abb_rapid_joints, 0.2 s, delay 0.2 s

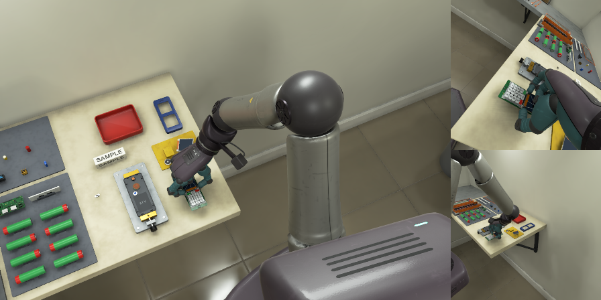R joints 19 32 10 113 -136 -54 59, 412 56 26, -14 6 -99, 16 99 3, 21, tips 17 22 107, 17 70 107, 7 44 67, -10 42 60, -21 40 54. Torso joints 647. Base. Camera -17 304 1089, 39 -31 -87, -58 -81 3
MoveAbsJ [18.6,31.7,9.5,113.5,-136.1,-53.5,59.5], vmax, fine, tool0;
g_MoveTo 20.7;
Set_thumb [16.7,21.5,106.8];
Set_index [16.9,70.4,107.0];
Set_middle [6.6,44.0,67.0];
Set_ring [-9.7,41.8,59.8];
Set_little [-21.4,40.3,54.2];
Set_torso [646.9];
Set_base [0.0,0.0,0.0];

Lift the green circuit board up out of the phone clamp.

MoveAbsJ [19.0,35.9,9.4,113.9,-134.7,-50.4,55.5], vmax, fine, tool0;
g_MoveTo 5.9;
Set_thumb [17.9,33.4,102.5];
Set_index [18.9,59.4,103.0];
Set_middle [6.6,44.4,64.9];
Set_ring [-10.2,42.1,57.9];
Set_little [-21.4,41.3,52.9];
